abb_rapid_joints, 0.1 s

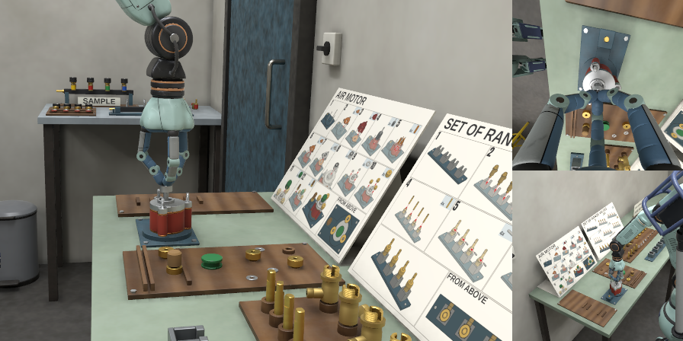R joints -4 10 125 -1 37 26, 361 29 104, 0 0 -100, 93 -36 0, 1, tips 0 -9 145, 8 4 144, -7 4 144. Torso joints 277. Base. Camera 225 -1052 364, 27 94 -22, 96 -26 4
MoveAbsJ [-4.5,10.0,125.4,-1.1,37.0,26.4], vmax, fine, tool0;
g_MoveTo 1.4;
Set_thumb [0.0,-9.1,144.7];
Set_index [7.5,4.0,144.4];
Set_middle [-7.4,4.0,144.4];
Set_torso [276.6];
Set_base [0.0,0.0,0.0];

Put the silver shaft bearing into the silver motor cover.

MoveAbsJ [-4.4,11.1,125.6,-1.2,35.6,26.4], vmax, fine, tool0;
g_MoveTo 9.9;
Set_thumb [0.0,-12.9,146.7];
Set_index [11.4,6.6,146.8];
Set_middle [-11.0,6.4,147.0];
Set_base [-0.1,0.1,0.0];
